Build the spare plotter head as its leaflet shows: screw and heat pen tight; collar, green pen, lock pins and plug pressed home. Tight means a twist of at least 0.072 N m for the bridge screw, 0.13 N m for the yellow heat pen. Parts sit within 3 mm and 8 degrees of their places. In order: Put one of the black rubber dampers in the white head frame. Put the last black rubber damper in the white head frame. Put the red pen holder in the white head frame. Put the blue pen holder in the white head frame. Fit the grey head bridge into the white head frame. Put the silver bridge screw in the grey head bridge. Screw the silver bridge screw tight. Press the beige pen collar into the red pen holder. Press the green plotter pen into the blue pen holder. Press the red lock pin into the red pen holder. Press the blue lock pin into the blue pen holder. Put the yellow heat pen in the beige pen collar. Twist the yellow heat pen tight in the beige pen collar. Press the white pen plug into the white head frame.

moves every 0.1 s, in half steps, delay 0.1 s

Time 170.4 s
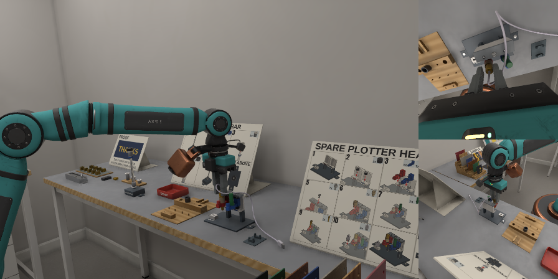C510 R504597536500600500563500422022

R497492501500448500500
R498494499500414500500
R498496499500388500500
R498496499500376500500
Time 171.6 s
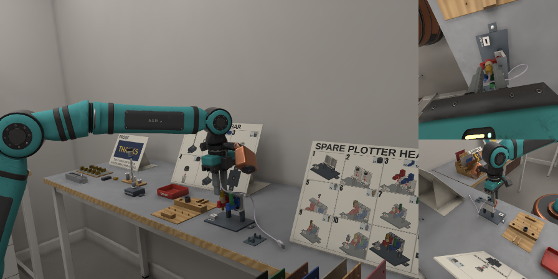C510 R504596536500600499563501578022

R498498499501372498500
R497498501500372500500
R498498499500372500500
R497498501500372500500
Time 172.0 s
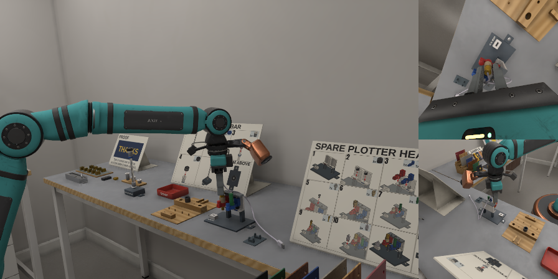C510 R504596536500600500492500600022

R498498499502372501500
R497496501502372501500
R498496499502370501500
R497498501502370501500
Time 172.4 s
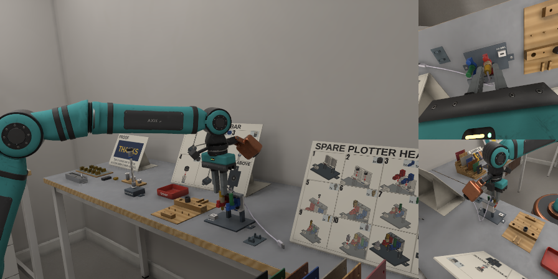C510 R504596536500600500425500566022

R497498501500372500500
R497498501500372500500
R497498501500396500500
R498498499502436501500
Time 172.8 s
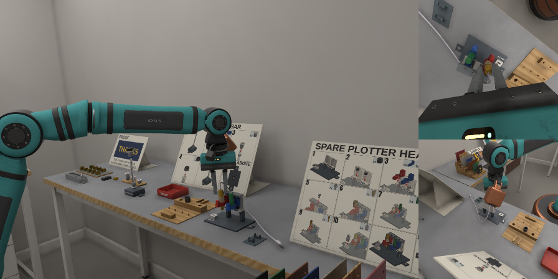C510 R504596536500600500400500495022

hold
R500498500500494500500
hold
hold
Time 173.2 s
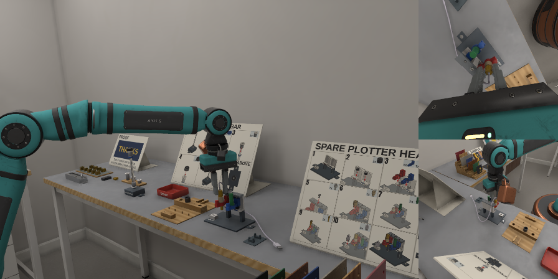C510 R504597536500600501406500467022

hold
R497496501500500500496
hold
R497498501500500500496
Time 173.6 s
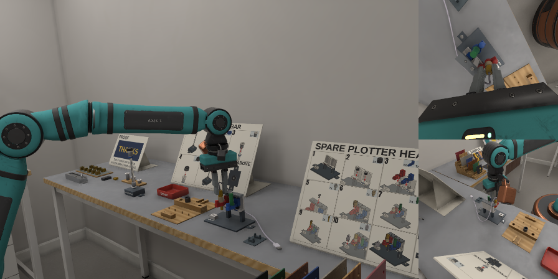C510 R504596536500600500406500467018

hold
R497500501500500500496
hold
R498500499
R498506499
R498508499500508500500
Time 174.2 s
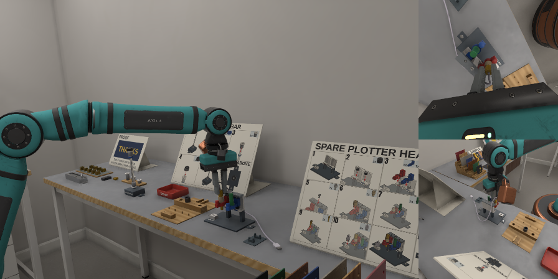C510 R504596536500600500406500467015

R497506501500522500500
R497506501500536500500
R497506501500542500500
R498506499500544500500
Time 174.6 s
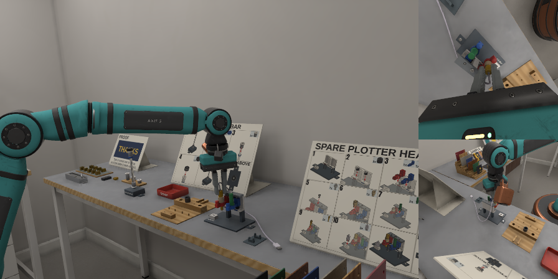C510 R504597536500600500401500483015

R498506499500546500500
R500506500500562500500
R500506500500590500500
R500506500500614500500
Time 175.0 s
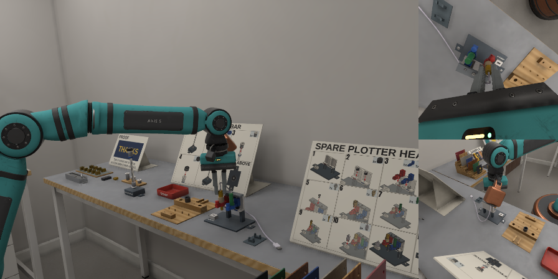C510 R504597536500600501401500511015

R500506500498628499500
R498506499498632499500
R498506499498634499500
R498506499498634499500
